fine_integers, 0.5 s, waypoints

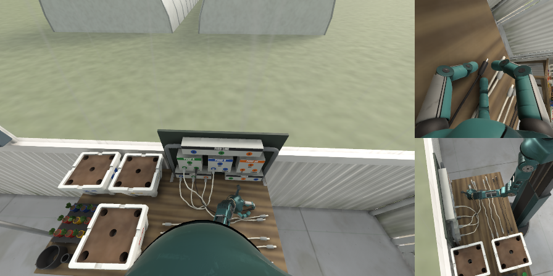R 351 -280 782, -9 -79 -60, -89 -20 40, 32, tips 0 -22 152, 22 13 152, -22 13 151. Base. Camera 108 -8 1694, 67 -7 -74, -10 -100 0
35072,-28030,78219,18972,-12384,5134,3188,0,-2183,15171,2181,1259,15217,-2227,1285,15120,0,0,0

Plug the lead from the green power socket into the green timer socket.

35355,-25011,80007,18905,-12506,5059,2579,0,-2080,15201,1775,1056,15218,-1920,1126,15213,-10,0,0
